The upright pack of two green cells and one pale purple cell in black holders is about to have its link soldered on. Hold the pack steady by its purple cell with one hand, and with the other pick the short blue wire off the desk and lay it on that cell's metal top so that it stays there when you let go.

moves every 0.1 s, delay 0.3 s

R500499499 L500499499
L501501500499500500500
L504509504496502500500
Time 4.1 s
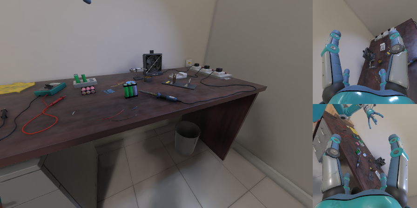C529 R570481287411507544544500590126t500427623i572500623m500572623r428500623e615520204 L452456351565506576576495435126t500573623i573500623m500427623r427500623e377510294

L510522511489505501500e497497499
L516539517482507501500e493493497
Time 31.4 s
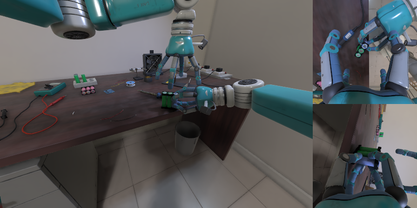C529 R519548340413531538508433574023t500482623i519500623m500519623r481500623e566515249 L518527339500600500592500460126t500573623i574500623m500428623r427500623e447485333

Rt500497500i503500500m500503500r497500500 L490501502501508487500t500494500i489500500m500511500r511500500
Rt500496500i504500500m500504500r496500500 L490500501501509485500t500495500i488500500m500511500r511500500
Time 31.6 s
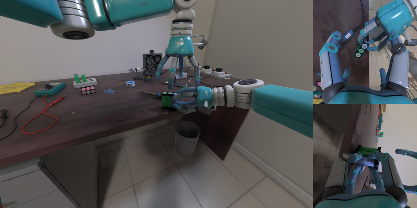C529 R519548340413531538508433574024t500482623i519500623m500519623r480500623e566515249 L518528339501600500591499460121t500567624i567500623m500433623r433500624e445485333

R501498499t500488500i512500500m500511500r488500500 L490500501501509484500t500496500i488500500m500511500r511500500
R505498497t500489500r490500500 L490500501501508484500t500495500i488500500m500511500r511500500
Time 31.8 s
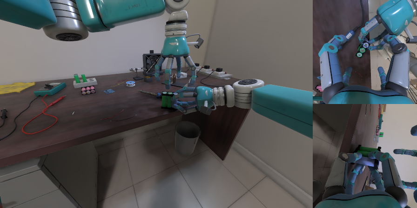C529 R519548340413531538508433574027t500481623i520500623m500521624r479500623e566515249 L516528340508600501589493456105t500559623i559500623m500441623r440500623e440487333

R511497495i508500500 L491501501501508484500t500493500i488500500m500512500r512500500
R520496490 L491501501501509485500t500491500i488500500m500512500r512500500
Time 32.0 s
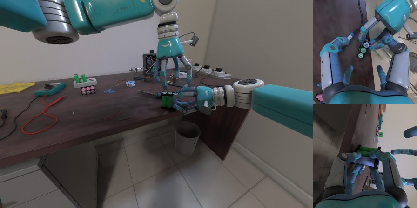C529 R519548340413531538508433574029t500479623i522500623m500522623r478500623e566515249 L514528340516599501586486451098t500556624i554500623m500445623r445500623e432488333

R528493486 L491501502501509485500t500491500i495500500m500510500r511500500
R537491482e532515479 L491501502501509484500t500491500i495500500m500505500r505500500
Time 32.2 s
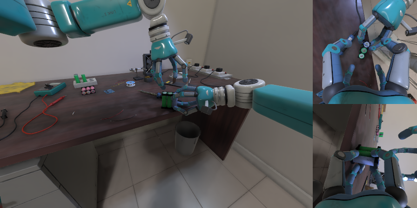C529 R520548340413531538508433574045t500470623i529500623m500529624r471500623e567515248 L512529341531595500579474445087t500553624i545500623m500453623r453500623e425490331

R541488481e534511479 L490501501501509484500t500489500m500504500r504500500
R541488481500500500500e530507480 L490501501501509485500t500498499i495500499m500505499r505500499
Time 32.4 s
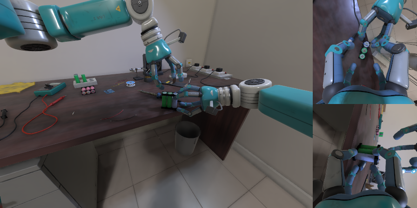C529 R522548339413531538508433574050t500468623i532500623m500531624r468500623e570518246 L511529341539592499574468441077t500550624i540500623m500459623r458500623e418493329

R537487483 L491501501501508485500t500495499i490500498m500510498r511500498
R528490487 L491501502502508485500t500498500i499500500m500501500r501500500
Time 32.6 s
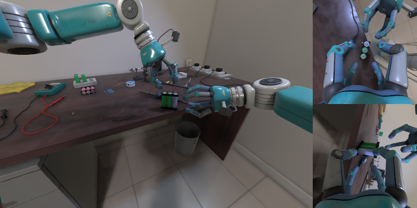C529 R532546334413531538508433574051t500468623i533500623m500532624r468500623e577521242 L509529341552585496563458435064t500542624i536500623m500465624r465500624e411495327

R519493491 L491502502502509484500t500494499i496500499m500504499r504500499
R509496495 L491502502501509484500t500497500i504500501m500496501r495500501
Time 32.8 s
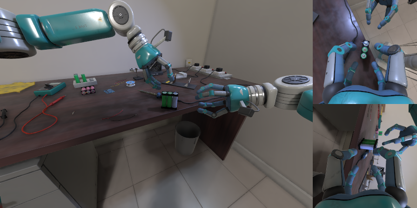C529 R539544331413531538508433574051t500468623i533500623m500532624r468500623e583523237 L507529342559581493556454431058t500537624i534500623m500466624r466500624e406497324

L492501501501508486500
L495500500501505491500
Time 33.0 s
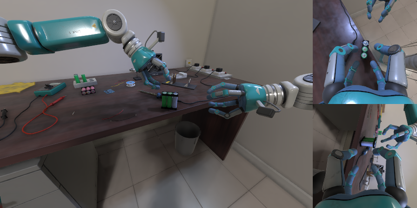C529 R546542328413531538508433574051t500468623i533500623m500532624r468500623e588523235 L506530342567574490546449428052t500537623i529500622m500471622r472500622e401500321

hold
hold
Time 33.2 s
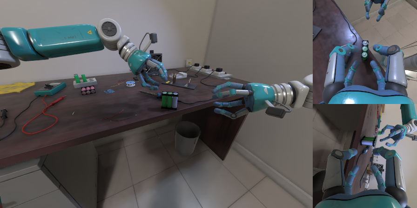C529 R550541326413531538508433574051t500468623i533500623m500532624r468500623e589523233 L504530343576563485532444424049t500533623i529500622m500471623r471500623e398503318

hold
L501507499
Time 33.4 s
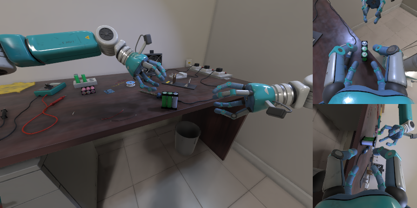C529 R550541326413531538508433574051t500468623i533500623m500532624r468500623e589523233 L502531343580557483525442422051t500533623i532500623m500468623r468500623e397506316

L503515499500499500500
L507523498500498500500
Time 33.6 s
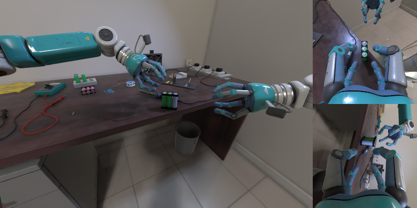C529 R550541326413531538508433574051t500468623i533500623m500532624r468500623e589523233 L502531343580557482524442422052t500533623i532500623m500468623r467500623e397506316

L510526496
L512525496500499500500
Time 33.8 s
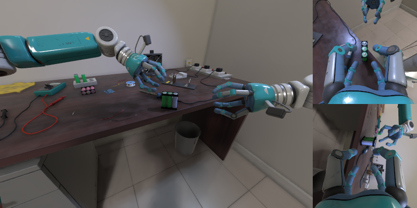C529 R550541326413531538508433574051t500468623i533500623m500532624r468500623e589523233 L503532343580557482524442422052t500533623i532500623m500468623r467500623e397507315

L511521497t500496500i496500500m500503500r504500500
L509514498t500498500i496500499m500505499r505500499
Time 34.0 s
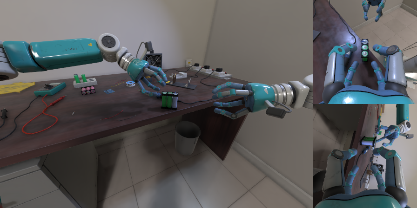C529 R550541326413531538508433574051t500468623i533500623m500532624r468500623e589523234 L504535343580557483525442423052t500533623i532500623m500468623r467500623e399509315

L506509498t500494498i490500497m500510497r510500497
Lt500499500i498500500m500502500r502500500
